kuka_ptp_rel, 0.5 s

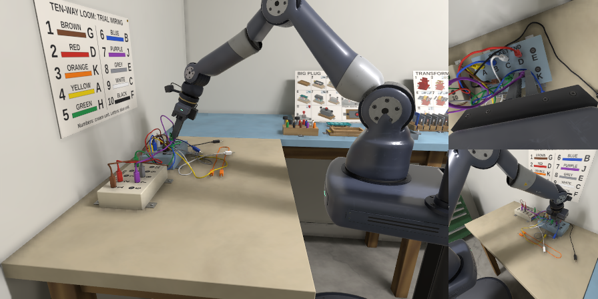R joints 10 53 64 15 42 -32, 695 -74 85, 38 10 -92, 23 -97 -2, 11. Torso joints 535. Base. Camera 193 771 349, 33 -89 -32, -94 -35 -1

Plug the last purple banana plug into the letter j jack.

PTP_REL {A1 -0.05, A2 0.62, A3 0.23, A4 0.22, A5 -0.83, A6 -0.26}
GRIP(0.0)
